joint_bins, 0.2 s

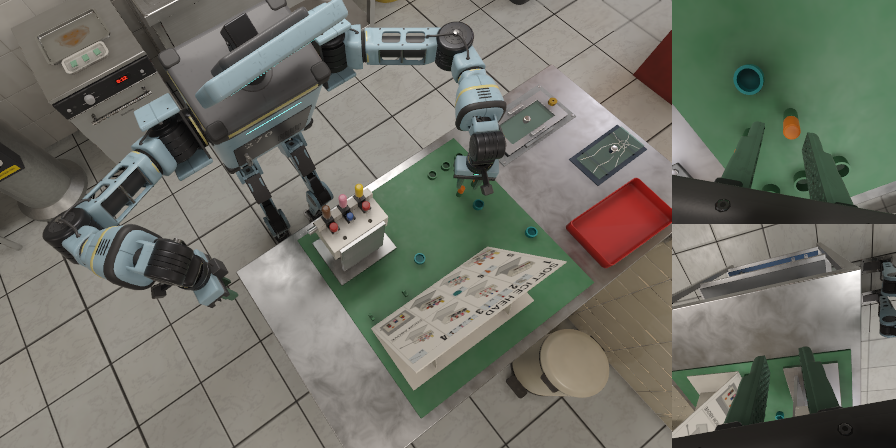R joints 139 61 -91 100 -70 97 -49, 483 -323 282, 13 18 -98, -99 0 -13, 29. L joints 120 56 -100 86 94 -86 -11, 545 386 85, 0 1 -100, -65 -76 0, 37. Torso joints 439. Base. Camera 827 -195 1180, -34 16 -93, 56 82 -6

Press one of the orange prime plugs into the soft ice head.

128 128 128 128 128 128 128 66 126 129 128 131 126 131 131 85 128 128 128 128
